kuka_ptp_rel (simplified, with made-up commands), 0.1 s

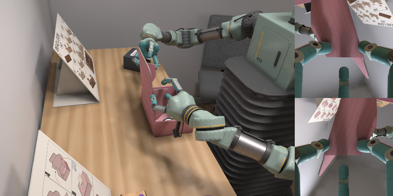R joints 51 44 -38 96 -73 58 38, 566 -110 195, 26 96 -12, -92 29 28, 49, tips 0 -33 147, 26 16 146, -29 16 147. L joints 62 51 -58 95 -53 47 29, 567 111 195, 26 -96 -13, 92 28 -29, 48, tips 0 34 147, 26 -15 146, -29 -16 146. Torso joints 266. Base. Camera 804 797 675, -22 -79 -57, -97 23 4

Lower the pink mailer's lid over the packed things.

R: PTP_REL {A1 3.40, A2 -2.68, A3 -1.95, A4 -7.41, A5 0.53, A6 9.93, A7 -11.44}
R: GRIP(52.9)
L: PTP_REL {A1 1.89, A2 -3.42, A3 -0.42, A4 -7.37, A5 -1.27, A6 11.30, A7 -10.42}
L: GRIP(51.8)
